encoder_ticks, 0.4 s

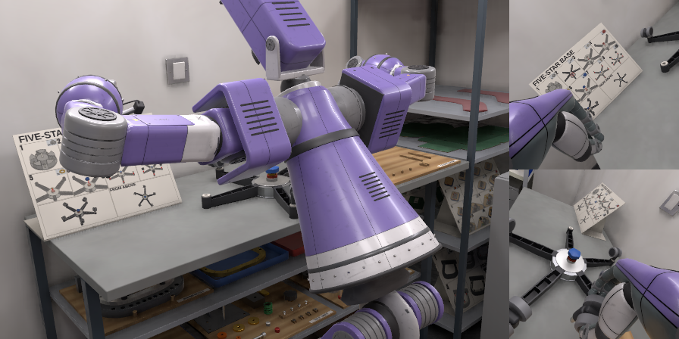R joints 137 82 -106 73 127 -79 -65, 463 -468 168, -5 4 -100, 57 82 0, 43, tips 14 17 124, 24 75 125, 6 76 126, -10 43 56. L joints 90 107 -47 134 94 -59 19, 380 338 222, 0 0 -100, -97 24 0, 0, tips 14 -41 123, 22 -50 125, 4 -50 125, -13 -51 122. Torso joints 392. Base. Camera -798 804 582, 76 -58 -29, -61 -79 -4
3607,2976,843,2881,3492,1146,1303,43,14,17,124,24,75,125,6,76,126,-10,43,56,3074,3265,1508,3567,3123,1371,2266,0,14,-41,123,22,-50,125,4,-50,125,-13,-51,122,392,0,0,2048

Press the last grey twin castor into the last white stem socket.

3627,3060,881,3247,3203,1359,1922,29,18,57,110,22,54,120,5,54,118,-10,42,57,3073,3265,1508,3567,3123,1372,2266,0,15,-44,123,21,-48,125,4,-49,124,-13,-51,122,392,0,0,2048
